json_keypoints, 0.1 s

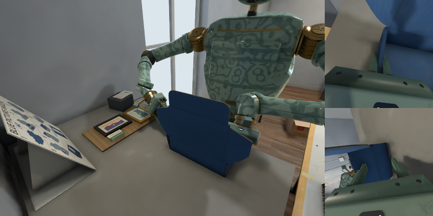R 457 -173 88, 23 80 -55, -2 -56 -83, 69. L 457 113 36, 62 1 -79, -2 -100 -3, 9. Base. Camera 915 194 474, -67 -57 -48, -62 78 -5
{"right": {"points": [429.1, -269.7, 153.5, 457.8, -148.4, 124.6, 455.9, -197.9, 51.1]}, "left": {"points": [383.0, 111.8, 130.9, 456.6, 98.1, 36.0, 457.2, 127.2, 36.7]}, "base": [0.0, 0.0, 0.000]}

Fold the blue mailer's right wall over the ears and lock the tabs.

{"right": {"points": [427.6, -244.3, 150.9, 457.7, -123.4, 122.1, 456.2, -173.0, 48.6]}, "left": {"points": [382.9, 109.8, 129.3, 456.8, 100.8, 34.4, 457.3, 125.2, 35.6]}, "base": [-0.1, -0.1, 0.000]}
